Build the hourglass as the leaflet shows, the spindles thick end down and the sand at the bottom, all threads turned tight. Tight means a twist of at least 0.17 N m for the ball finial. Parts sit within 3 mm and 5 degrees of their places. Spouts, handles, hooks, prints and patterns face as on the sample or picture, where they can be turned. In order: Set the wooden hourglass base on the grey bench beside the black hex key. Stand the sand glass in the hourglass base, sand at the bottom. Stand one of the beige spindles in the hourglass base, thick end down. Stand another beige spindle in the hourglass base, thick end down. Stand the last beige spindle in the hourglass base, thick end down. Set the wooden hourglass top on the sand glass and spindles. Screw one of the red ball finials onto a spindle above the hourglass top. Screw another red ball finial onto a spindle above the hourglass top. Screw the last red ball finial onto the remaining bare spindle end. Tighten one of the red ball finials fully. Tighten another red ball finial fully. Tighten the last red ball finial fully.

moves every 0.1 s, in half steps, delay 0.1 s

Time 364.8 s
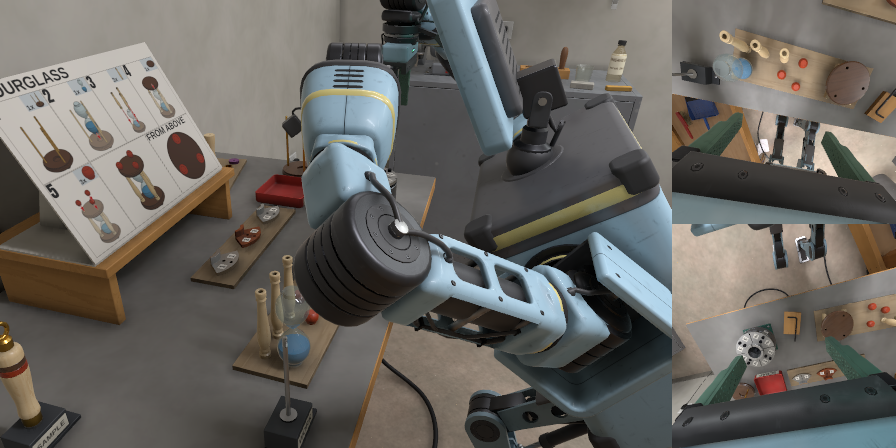C528 R530572503499600500469500405110e573554556 L507591426500600499530501595110e506563354

hold
R500496500 L500496500e495504504
R502488499e497492499 L502488499e486512509
R502476499e499480498 L502476499e481512514
R500466500e505466496 L500466500e482502516
R500456500e507458496 L500458500e487490517
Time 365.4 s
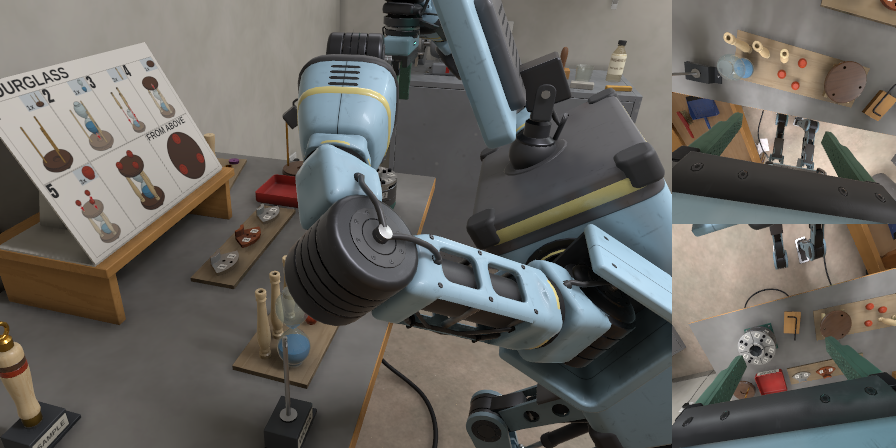C528 R530568503499600500470500405110e573551556 L507587426500600500530500595110e503565356

R502448499501500502500e506454492 L500450500e495474512
R502448499e508452491 L500448500e504460507
R502454499e508456493 L502454499501500502500e507458502
R500462500e505462496 L502462499e506462498
R500462500e503462497 L500462500e506460498
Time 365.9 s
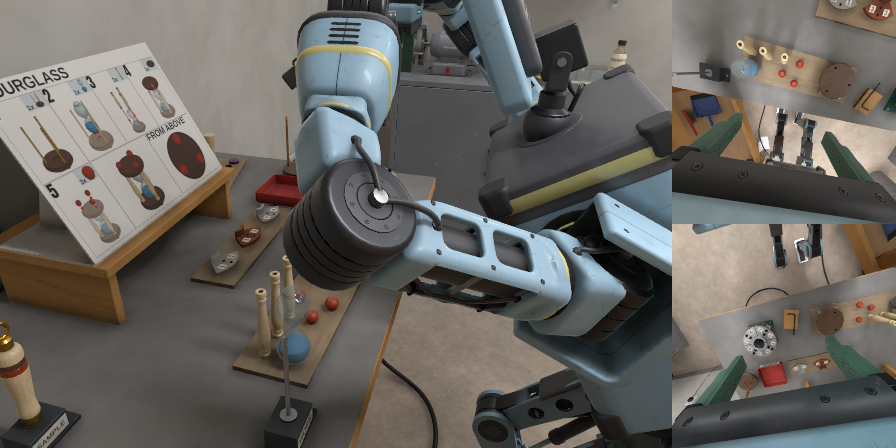C528 R531554503499600500469500405110e575539554 L507574426499600500530500595110e503557359

R500456500e506456494 L498456501e506456500
R500458500e507456496 L500456500e506456500
R500456500e506456494 L502456499e506456500
R500458500e505458496 L501458502e508456499
R502460499e505460496 L500460500e508458499
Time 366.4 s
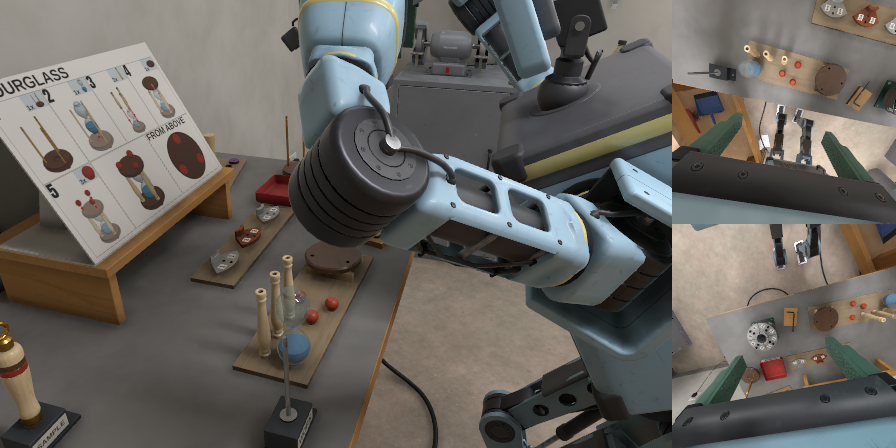C528 R531542503499600500469500405110e576527553 L507562426499600500530500595110e505545358

R500460500e505460496 L500460500e506460500
R500456500e505458496 L500458500e506458500
R500454500e507456496 L500454500e508454499
R500458500e507458496 L500458500e510456499
R500462500e505460496 L500462500e508460499
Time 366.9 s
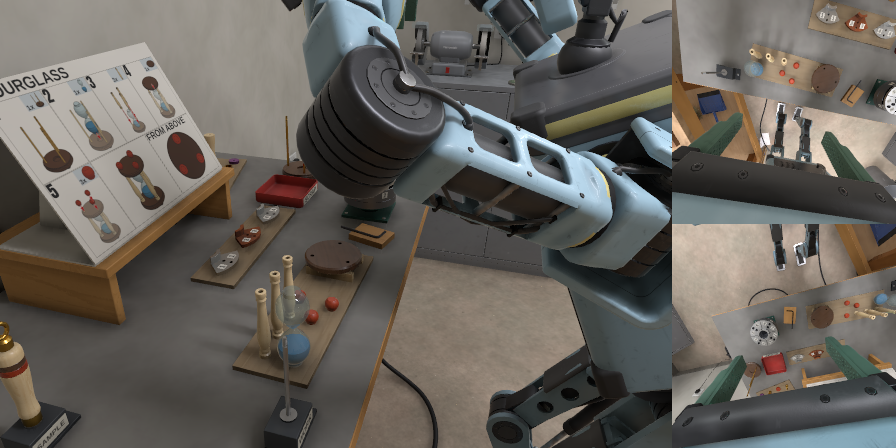C528 R531530503499600500469500405110e578515551 L507550426499600500530500595110e507533358

R498466501e503464497 L498466501e510462499
R496474501e504468499 L498474501e511464496
R496488501499500498500e503480501 L498488501499500498500e507478496
R496498501 L496498501
R496504501 L496504501
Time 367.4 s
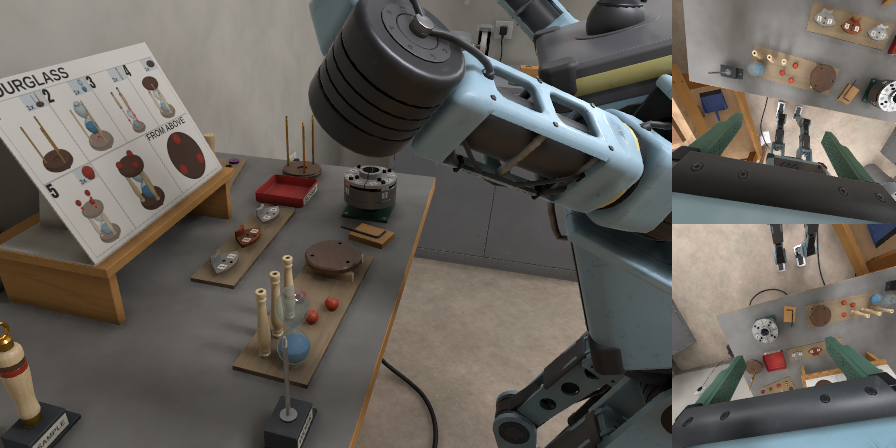C528 R530524503499600500470500405110e579506551 L507543426500600500530500595110e509524358

hold
hold
hold
hold
B501498500
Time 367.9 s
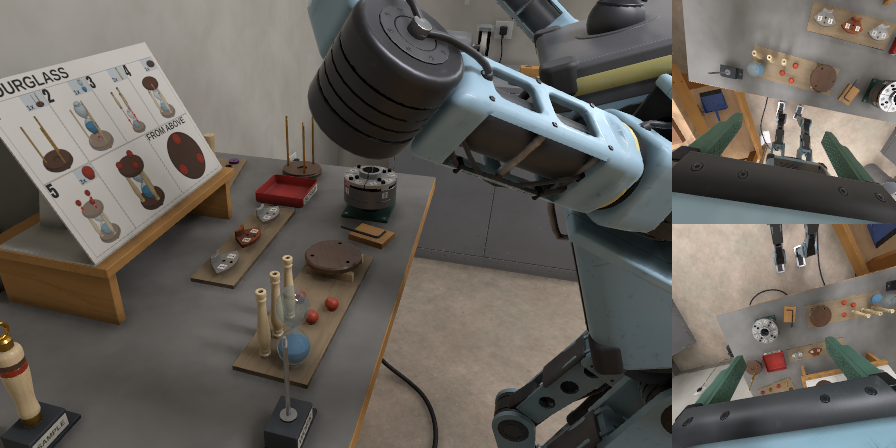C528 R530524503499600500470500405110e579506551 L507544426500600499530500595110e509524358

B503494501
B505489503
B506485504
B508481504
B510478504
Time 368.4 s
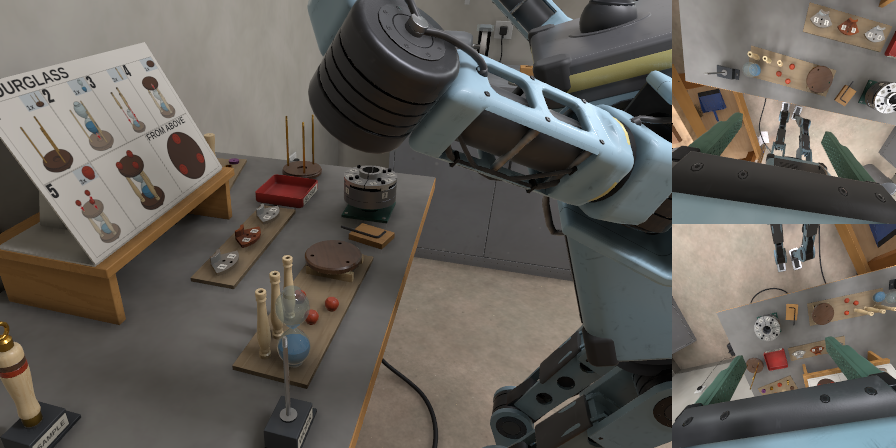C528 R529524508499600500470500404110e577506555 L506544431500600500529500596110e509524362

B511474505
B512471506
B513469507
B515467507
B516465508
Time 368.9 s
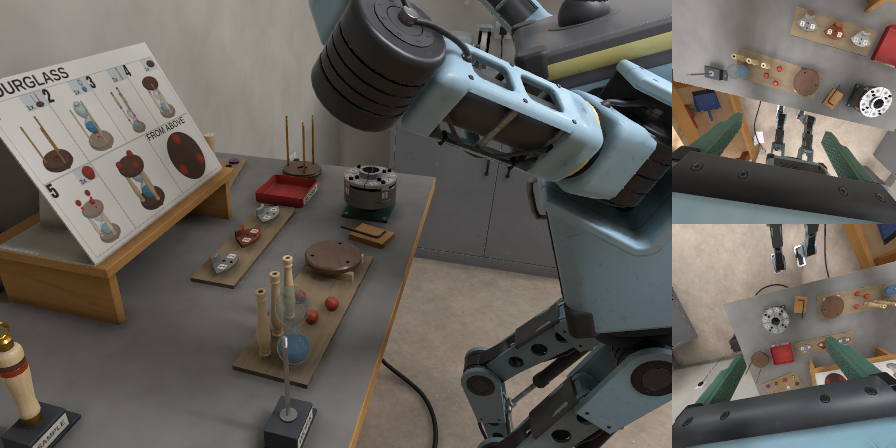C528 R526524523499600500472500404110e573506570 L505544445500600500527500596110e509524375

B516463508
B516463508
B516463508
B516463508
B516464508
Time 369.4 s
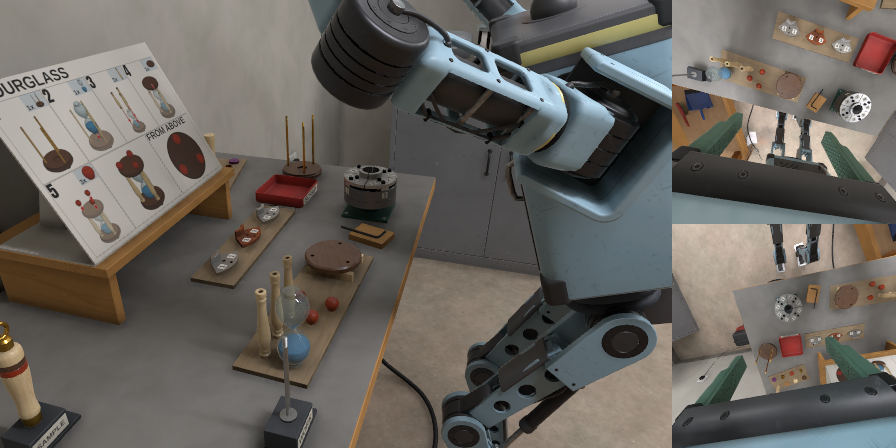C528 R520524542499600500475500403110e567506591 L502544464500600500524500597110e509524394

B515466507
B514467507
B513469507
B512472506
B511476505
